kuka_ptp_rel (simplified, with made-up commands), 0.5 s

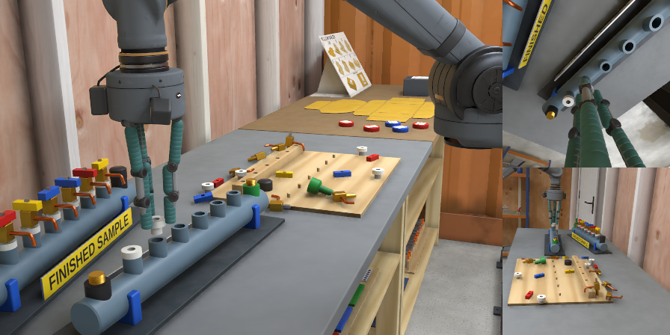R joints -5 -22 42 72 -22 78 8, 612 215 122, 0 0 -100, -5 -100 0, 24. Torso joints 730. Base. Camera 178 859 397, 39 -88 -27, -92 -40 -2

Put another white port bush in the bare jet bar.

PTP_REL {A1 0.46, A2 -0.59, A3 2.28, A4 1.77, A5 1.73, A6 -4.91, A7 1.84}
GRIP(0.0)
